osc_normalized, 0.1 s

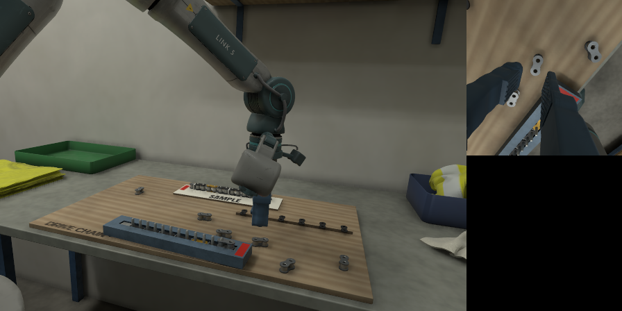R 357 -463 78, -3 0 -100, -100 -9 3, 30. Base. Camera -247 -481 345, 97 13 -22, 14 -99 5

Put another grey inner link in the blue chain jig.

[0.007, -0.007, -0.036, 0.000, 0.000, 0.000, 0.33, 0.000, 0.000, 0.000]
